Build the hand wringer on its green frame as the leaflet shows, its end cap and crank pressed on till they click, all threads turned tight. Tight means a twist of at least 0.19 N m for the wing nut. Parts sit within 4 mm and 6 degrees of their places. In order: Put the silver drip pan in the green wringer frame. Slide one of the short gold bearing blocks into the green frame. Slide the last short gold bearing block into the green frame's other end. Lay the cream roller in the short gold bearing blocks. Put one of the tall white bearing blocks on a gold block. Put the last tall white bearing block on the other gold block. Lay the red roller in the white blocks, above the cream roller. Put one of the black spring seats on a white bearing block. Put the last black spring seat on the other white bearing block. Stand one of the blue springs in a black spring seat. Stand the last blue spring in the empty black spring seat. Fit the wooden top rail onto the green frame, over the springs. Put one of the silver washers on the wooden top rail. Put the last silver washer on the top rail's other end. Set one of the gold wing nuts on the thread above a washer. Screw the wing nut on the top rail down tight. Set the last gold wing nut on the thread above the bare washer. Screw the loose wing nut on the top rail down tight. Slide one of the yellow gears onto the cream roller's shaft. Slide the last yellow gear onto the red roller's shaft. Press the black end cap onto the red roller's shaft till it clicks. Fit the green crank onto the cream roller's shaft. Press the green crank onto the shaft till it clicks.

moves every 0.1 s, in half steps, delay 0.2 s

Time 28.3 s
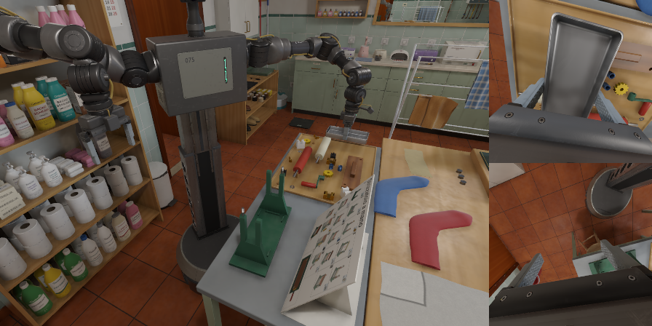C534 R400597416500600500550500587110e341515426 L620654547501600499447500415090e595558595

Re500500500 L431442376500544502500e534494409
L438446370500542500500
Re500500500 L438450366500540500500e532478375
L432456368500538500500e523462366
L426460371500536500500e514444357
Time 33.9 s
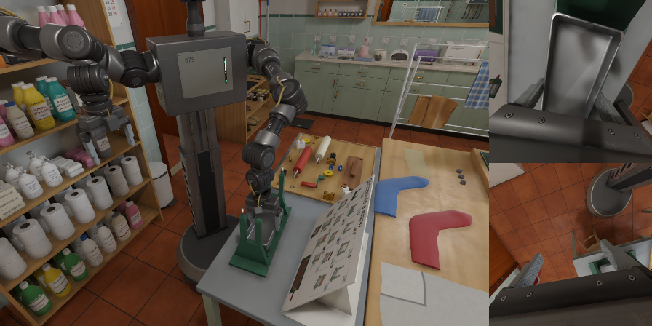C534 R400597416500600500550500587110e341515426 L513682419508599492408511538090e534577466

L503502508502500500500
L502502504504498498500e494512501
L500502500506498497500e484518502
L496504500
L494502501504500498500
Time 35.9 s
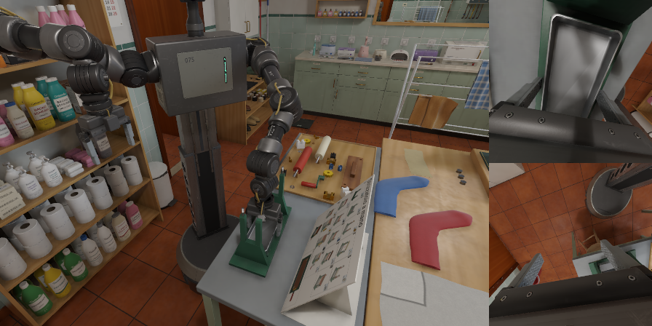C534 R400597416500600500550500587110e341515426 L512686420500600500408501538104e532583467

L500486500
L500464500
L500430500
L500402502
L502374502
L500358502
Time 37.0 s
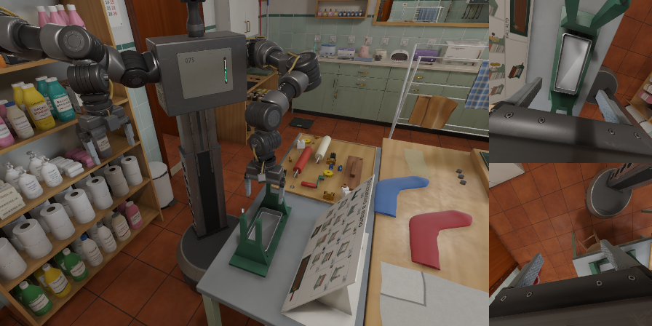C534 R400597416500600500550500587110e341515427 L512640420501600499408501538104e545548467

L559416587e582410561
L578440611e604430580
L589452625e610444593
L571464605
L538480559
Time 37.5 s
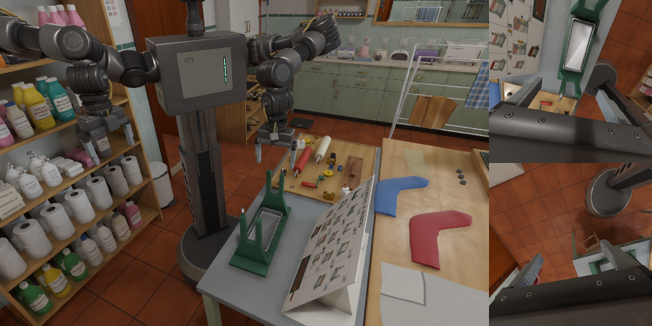C534 R400597416500600500550499587110e341515426 L525620440501600499408501538104e564527482

hold
L498502500
L498502498502502500500
hold
hold
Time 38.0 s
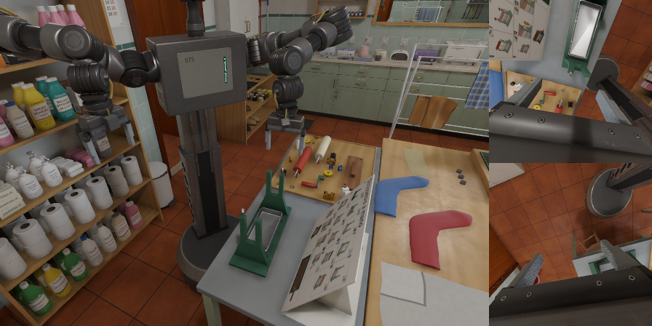C534 R400597415500600500550499587110e341515426 L530617447500600499408501539104e570525488

hold
hold
B500500502
B500500507
B500500515
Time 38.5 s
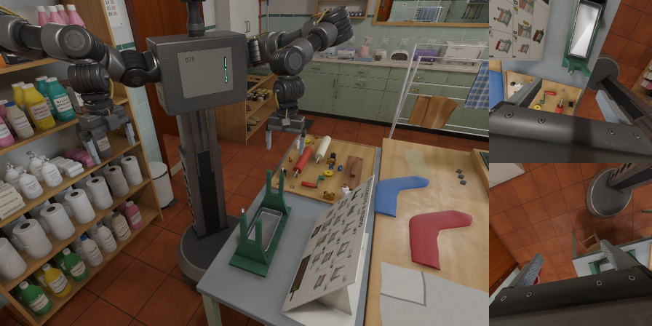C534 R400597416500600500550500587110e341515426 L530617448500600499408500539104e570525488

B500500523
R506498503 B500500531
L504500502 B500500539
L504500502500498500500 B500500546
B500500553
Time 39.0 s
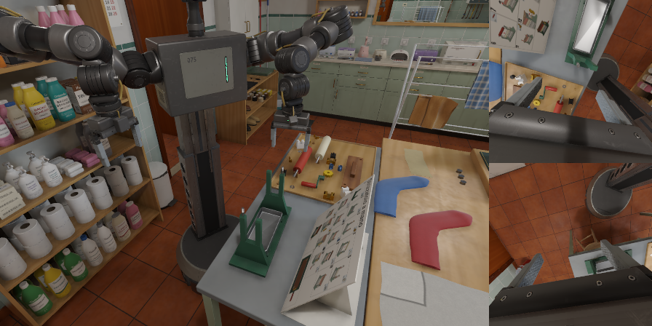C534 R411597412500600500542500591110e352514418 L538617455500600500405500531104e574525499

R502500500 B500500558
B500500564
B500500571
B500500575
B500500579
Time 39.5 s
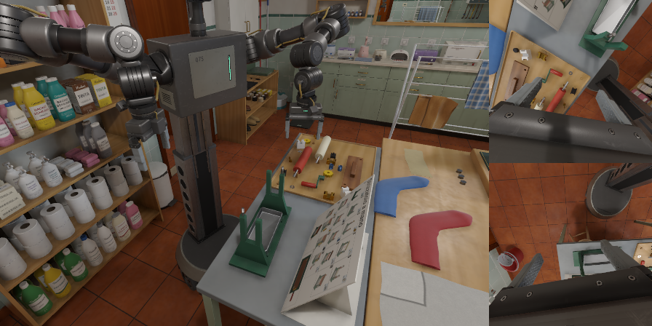C534 R439597408500600500522500598110e380514401 L554617477500600500400500509104e580525528

B500500583
L500500502 B500500585
R500498500 B500500588
B500500588
B500500588
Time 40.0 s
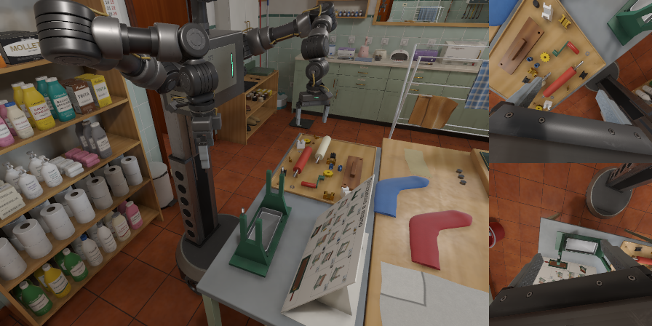C534 R478597412500600501492499600110e424514388 L567617512500600500402500479104e577525569

R500500502 B500500589
B500500589
B500500585
B500500584
B500500580
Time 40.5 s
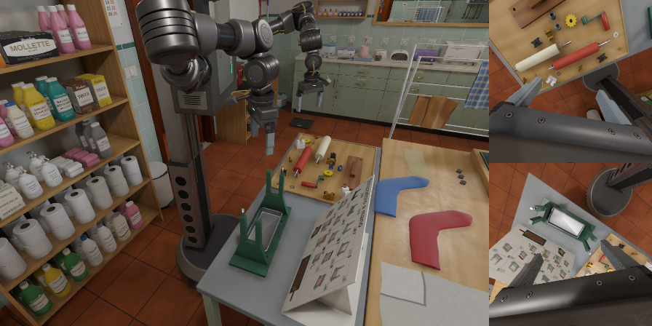C534 R516597429500600500462500592110e472514389 L569617552500600500413500450104e561525608

B500500575
B500500572
B500500567
B500500560
R498500498 B500500555
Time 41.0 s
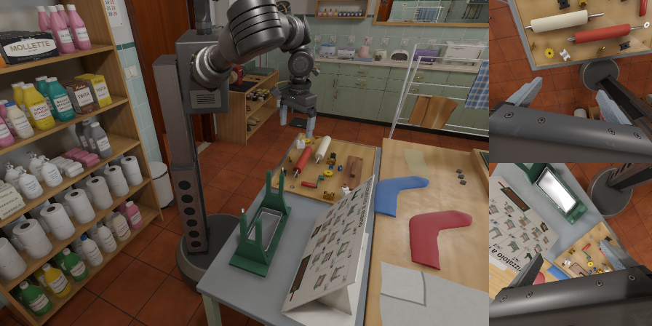C534 R542597452500600500439500579110e510514402 L561617585500600500430500429104e539525637

B500500548
L500498498 B500500541
R498500498 B500500533
B500500525
R498500498 L500500498 B500500517
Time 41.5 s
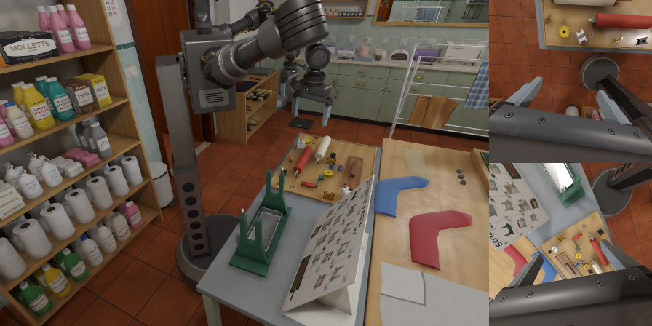C534 R555597470500600500427500568110e532514414 L552617603500600500443500418104e521525651

R498500496 L500500496 B500500510
hold
hold
hold
hold
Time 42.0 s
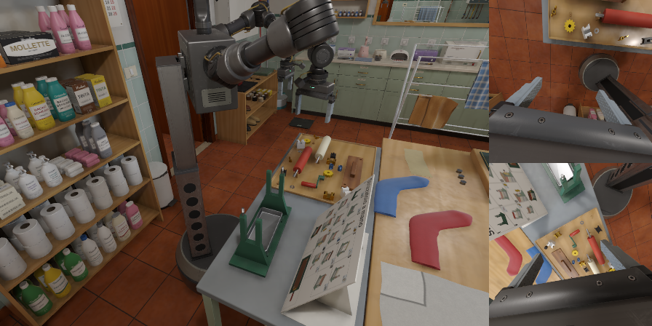C534 R557597473500600500424500565110e536515417 L550617607500600500445500416104e518525653

hold
R518518518500486500460 L482486518500496500500
R536540536500468500460 L464472538500492500500
R558564561500450500460 L446462568500484500500
R568578576500440500460e589530582 L437462592500480500500e419456575
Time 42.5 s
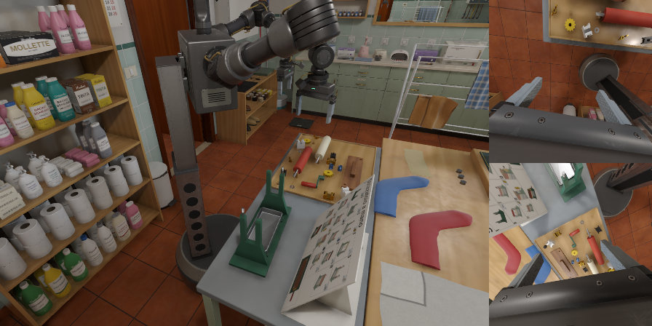C534 R560601475500600500419499558102e540515421 L547615609501600500447501415104e515523657

R573588589500432498460e596544593 L429462609500478500500e400454581
R570594592500428498472e592566595 L423462612500478502500e390464584
R562600591502424498500 L414466607500476502500e381486589
R556604591502422498500 L406468600500476502500e374494585
R556604593502420498500 L399470595500478500500e367494574
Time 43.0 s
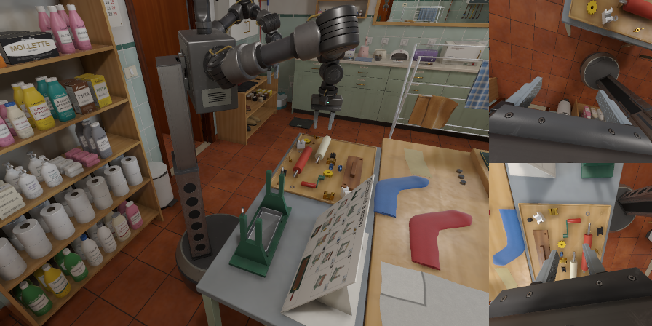C534 R576621495499600500400499507045e561526442 L530606633501600500463500407104e492516676

R558604593500422498500e554576607 L393472591500480502500e363490559
R560602591500424498500e545586602 L394474581500482502500e364500549
R564604590502424498500e534586606 L398478567500482502500e373516542
R567604588502426498500 L416482547502486502500e398522533
R567604584502426498500e515586614 L436486533502488502500e426512518
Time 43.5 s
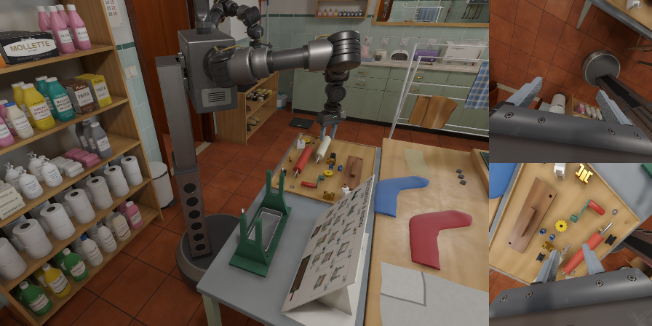C534 R590646517499600500415499447045e574543468 L506599654501600499479500402104e459516691

R562600579502432498500e504588609 L466492518e461502506
R556596571502438498500e495592600
R542578553500454496500e489578579 L500500500
R528562535500470496500e490568557
R514534518500484498500
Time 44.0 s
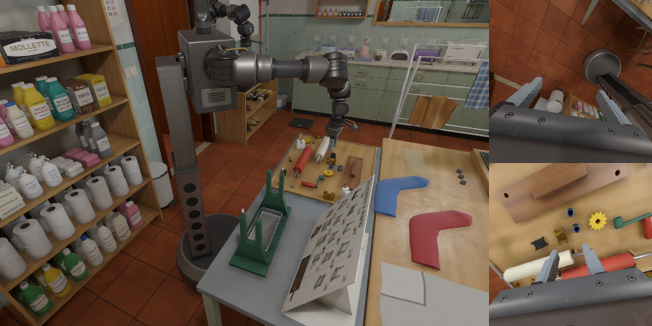C534 R604669535499600500454499411045e574564494 L498598658500600500484500401104e449518694

hold
hold
hold
R502500500
hold
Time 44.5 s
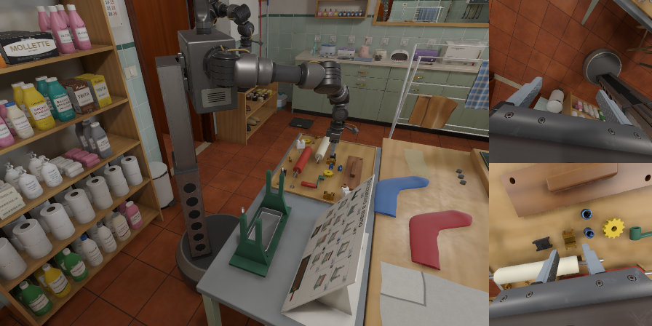C534 R606673537500600500460500408045e573568498 L497598658500600500484500401104e449518693

hold
hold
hold
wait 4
R500526500500504500500
R502554500500506498500
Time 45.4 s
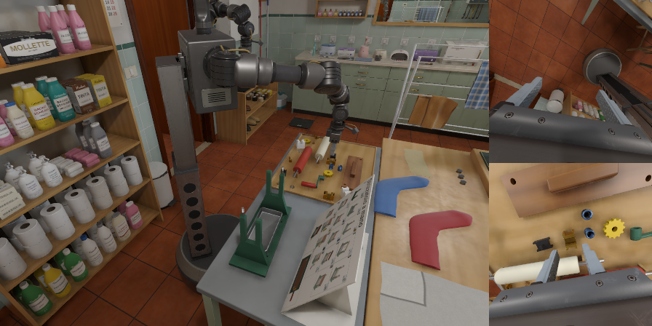C534 R606674537500600500460500408045e573568498 L498598658500600500484500401104e449518693

R502572500500506498500
R504564500500504498500
R502550500
R500534500e487538511
R498516500
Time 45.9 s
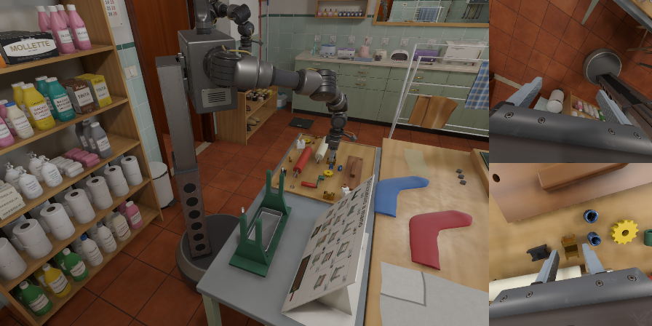C534 R606686537500600500457500410045e570580503 L498598658500600500484500401104e449518693

R498506500
hold
R500502500500500500497
hold
hold
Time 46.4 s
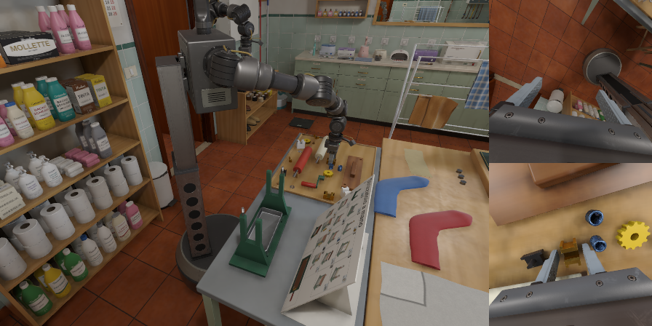C534 R606689537500600500457500410045e569583503 L498598658500600500484500401104e449518693

R500498500
hold
R500498500500500500497
hold
R500500500500500500497
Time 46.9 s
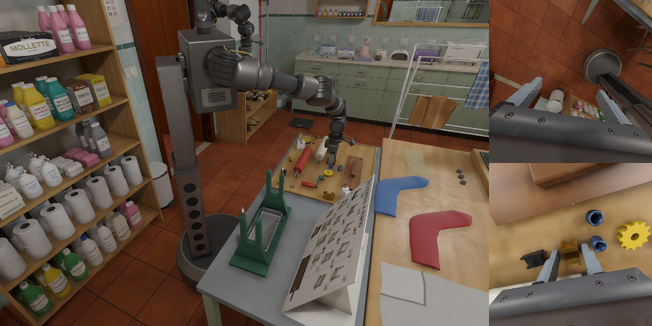C534 R606689537500600500457500410039e569583503 L498598658500600500484500401104e449518693

hold
R500500500500500500497
hold
R500500498500500500497
hold
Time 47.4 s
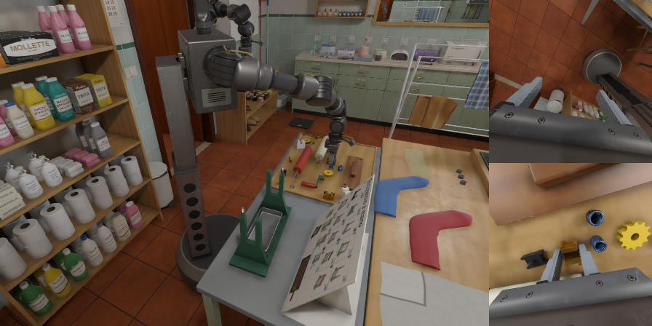C534 R606689537500600500457500410033e569583504 L498598658500600500484500401104e449518693

R500500500500500500497
hold
R500500500500500500497
hold
hold
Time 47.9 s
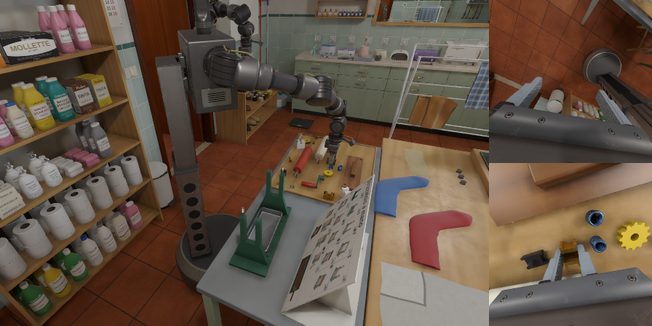C534 R606689537500600500457500410028e569583504 L498598658500600500484500401104e449518693

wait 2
R500474500
R498444496500498500500
R494414479500490500500
R487402456500478500500
R483392432500468500500
R479388417502460502500
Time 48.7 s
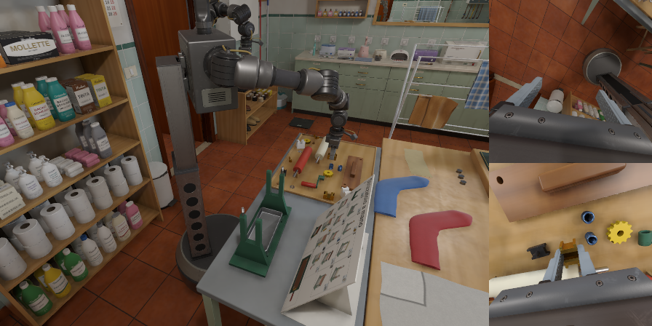C534 R605676534501600500462500407028e573571494 L498598658500600500484500401104e449518693

R476390409500456502500e506396390
R474394409500454502500
R474392407500452502500
R474392405500452502500
R474394405500452502500
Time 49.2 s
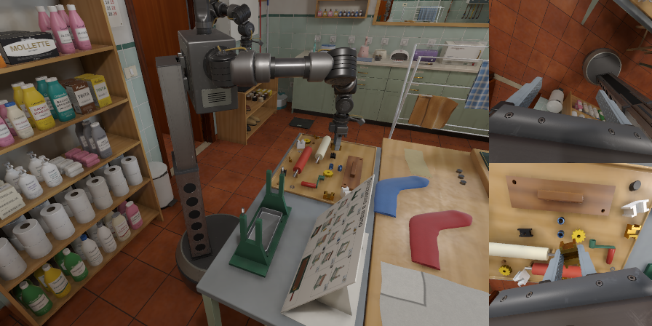C534 R600650513501600500497500400028e574548468 L498598658500600500484500401104e449518693

R472398404500454502500
R474402409500454500500e453446400
R477410417500458500500e453460412
R481428432498466502500
R487446450498476502500
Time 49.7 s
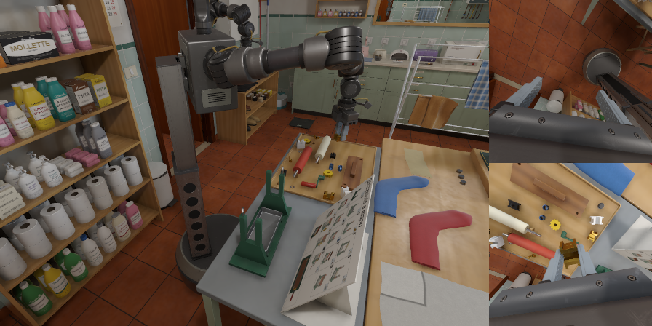C534 R594627491501600501534500406028e564533443 L498598658500600500484500401104e449518693

R493470473498486502500
hold
hold
R500500500
hold
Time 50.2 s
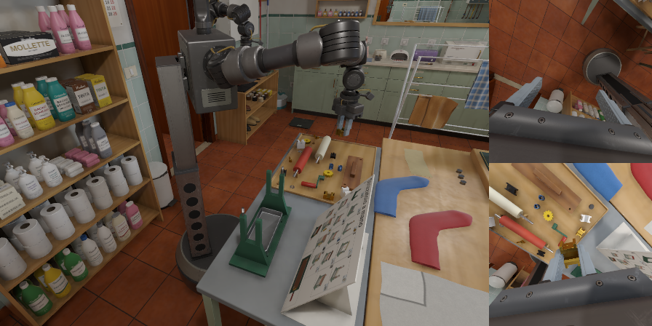C534 R593620484500600500545500411028e560530437 L498598658500600500484500401104e449518693

B500500498
B500500491
B500500479
R500498498 B500500466
L502498496 B500500456
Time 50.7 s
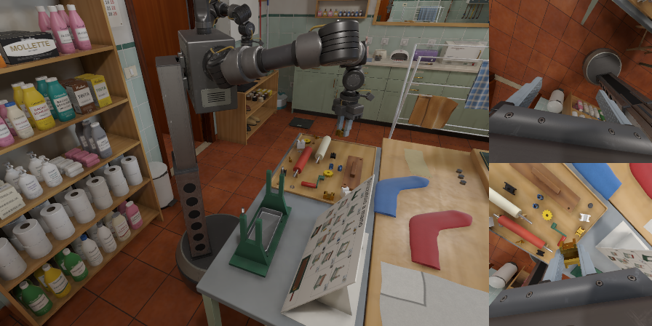C534 R591620481500600499542499409028e557530434 L501598657500600500482500402104e453518693

R499500494 B500500446
B500500437
L500500498 B500500429
R498498498 B500500424
B500500419
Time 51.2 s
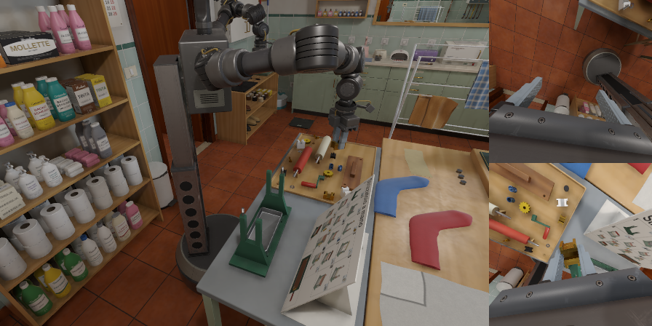C534 R576620452500600500524500403028e534530414 L523598643500600500463500407104e483518688

B500500418
B500500417
B500500416
B500500419
B500500424
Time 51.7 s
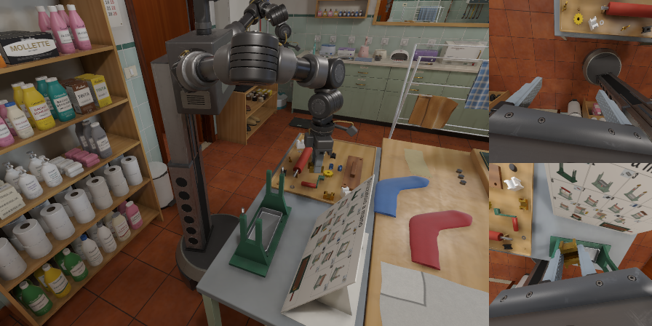C534 R545620417500600500494500400028e494530393 L550598615500600500437500422104e525518670

B500500430
B500500436
B500500444
R502498502 B500500455
B500500465
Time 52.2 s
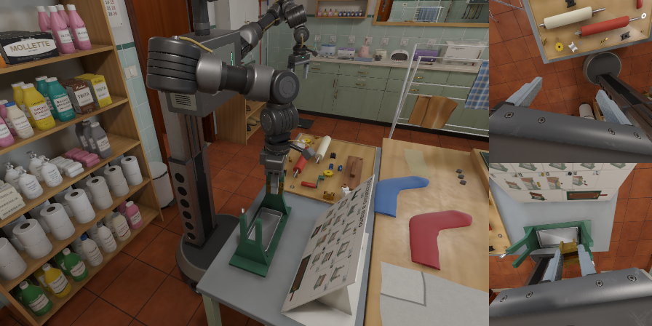C534 R513620396500600500470500404028e457530385 L565598588500600500420500439104e555518647

L500500504 B500500476
R502498504 B500500489
R504498504 L499500506
hold
hold
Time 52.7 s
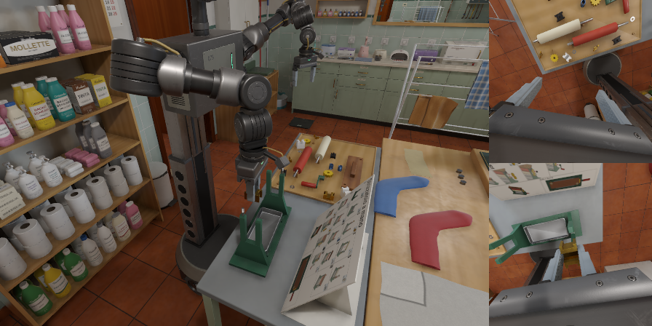C534 R502620392500600500463500407028e446530385 L568598578500600500416500446104e562518638

L500500500
hold
hold
hold
hold
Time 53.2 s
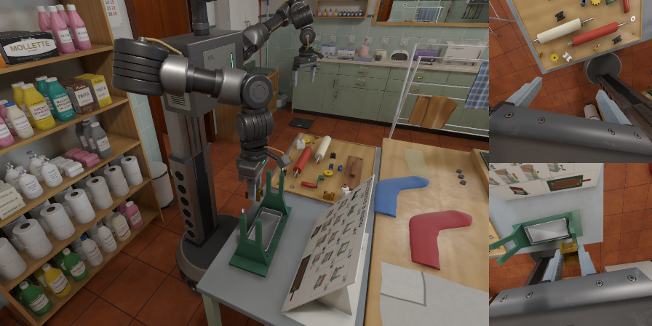C534 R503620392500600500463500407028e446530385 L568598579500600500416500445104e562518639

R492514499500502500500
R482530496500504500500
R479540494
R485534494500502500500
R492520497
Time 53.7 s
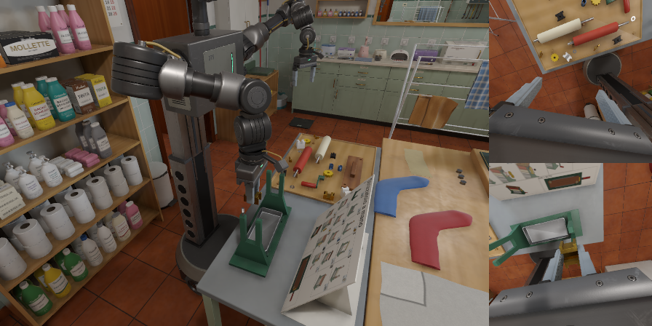C534 R500624392500600500462500408028e445533384 L568598579500600500416500445104e562518639

hold
hold
hold
hold
hold
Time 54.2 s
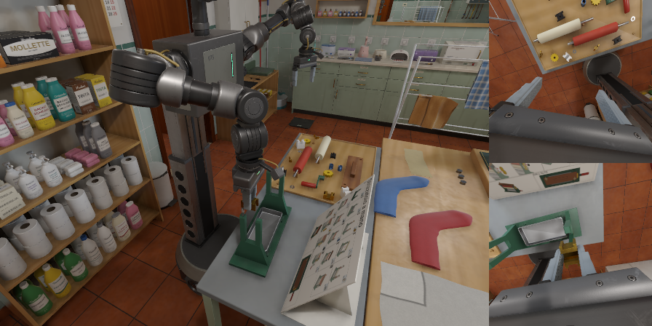C534 R500627391500600500461500408028e444534383 L568598579500600500416500445104e562518639

hold
hold
hold
hold
hold
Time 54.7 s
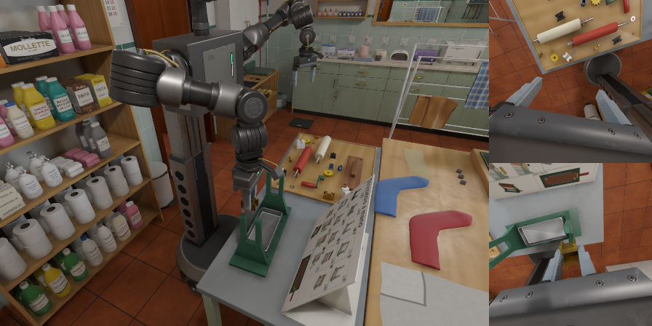C534 R499627391500600500461500408028e444534383 L568598579500600500416500445104e562518639

hold
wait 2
R502526500
R504552500
R502564500
R502554498
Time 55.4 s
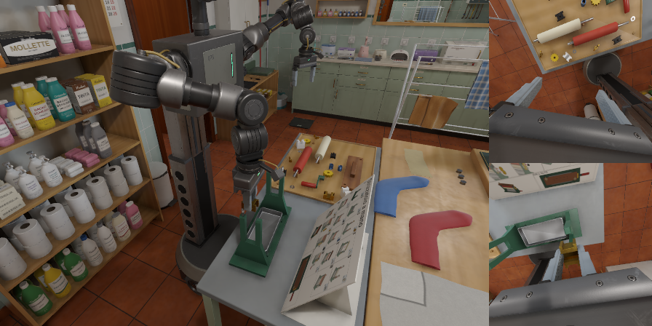C534 R500632391500600500461500408028e445537383 L568598579500600500416500445104e562518639

R500544498
R500540500500500498500e502534496
R500540502497500492500e487538492
R500542502494500483500
R502530498486500464500
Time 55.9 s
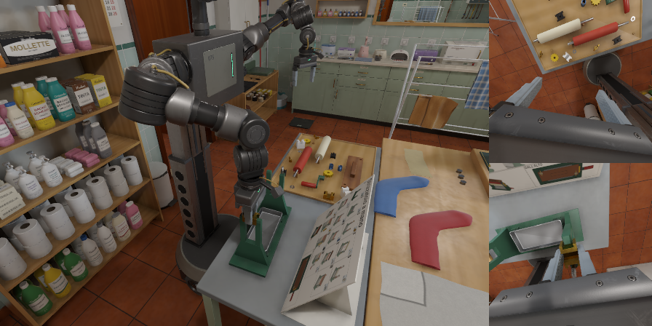C534 R500644391501600499461500408028e447545382 L568598579500600500416500445104e562518639

R504514498478500445500
R504498498473500433497
R504496500473500433500
R502496500475500439500
R502496502478500445500
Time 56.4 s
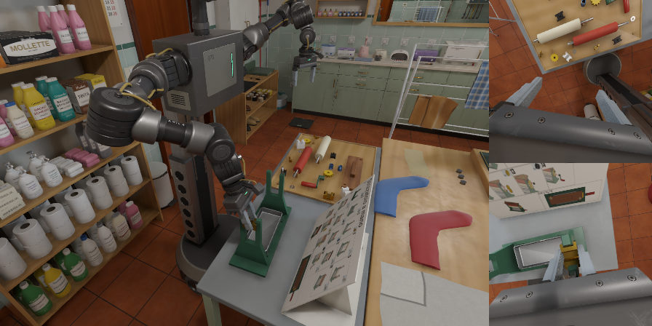C534 R501648391542589483462500408028e422556379 L568598579500600500416500445104e562518639

R502498502479500449500e409564522
R502508502483500454500
R498520502484500460497e466572518
R496544500491500475500
R496564502495500489500
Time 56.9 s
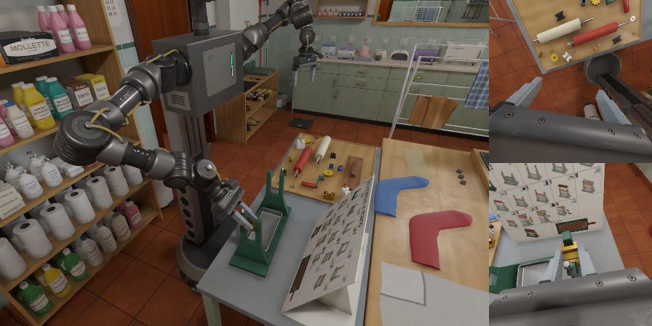C534 R502648390573561470461500408027e404570383 L568597579500600500416500445104e562518639

R498568502
R498560504
R498544502
R498530504
R498516504
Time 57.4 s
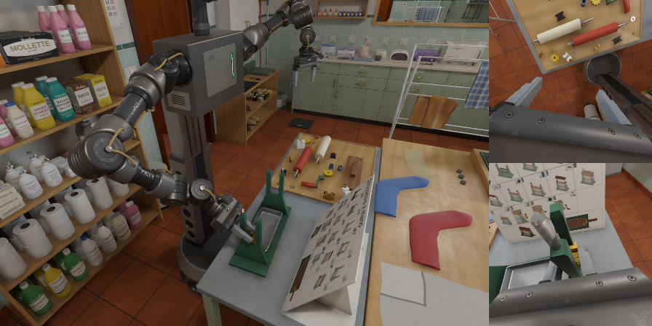C534 R502662390576557468461500408028e408581385 L568598579500600500416500445104e562518639

hold
hold
hold
R498510502502498502514
R498510502
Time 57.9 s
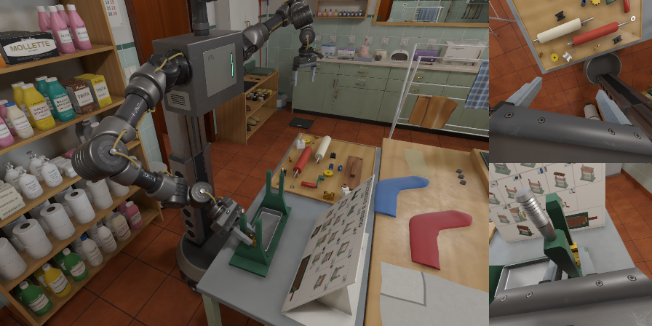C534 R502663390576556468461500408028e409582385 L568598579500600500416500445104e562518639

hold
hold
R500494502
R500470502
R500444502500500502500
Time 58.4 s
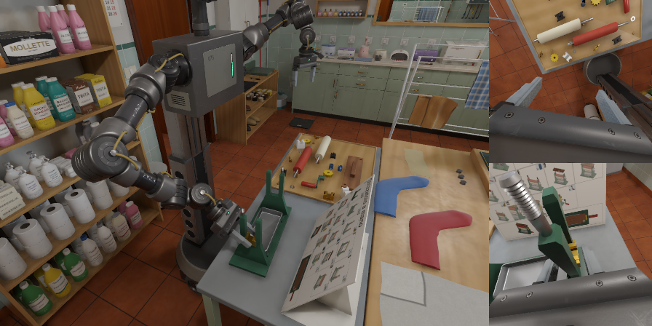C534 R501664390576557469462500408042e409582385 L568598579500600500416500445104e562518639

R502422500505500511500
R502418502510500521500
R502432502513500530500e495424487
R500452502514498536500e526434487
R498462498516500540500e550444485
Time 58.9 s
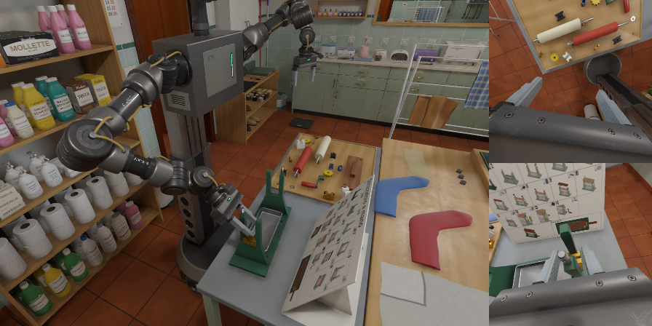C534 R502648391569567472462501408042e403569383 L568598579500600500416500445104e562518639

R496462498519500546500
R494460497522500555500
R494452497525502565503
R494442497528502574500e643420496
R496430502529502580500e664398512
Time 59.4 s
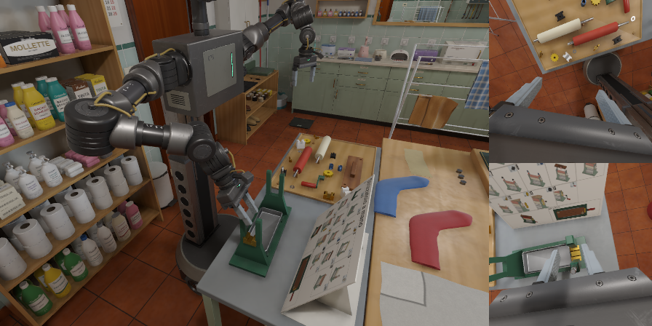C534 R501639391539591485463501407042e420556380 L568598579500600500416500445104e562518639

R496424502523502563500e630394523
R498430502512502536500e576412523
R496456502e523452513
hold
hold
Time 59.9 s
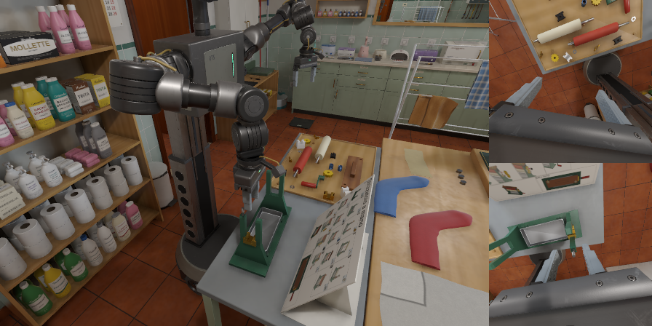C534 R501624391500600499462500408045e443536383 L569598579500600500416500445104e562518639

hold
hold
hold
hold
R500498502
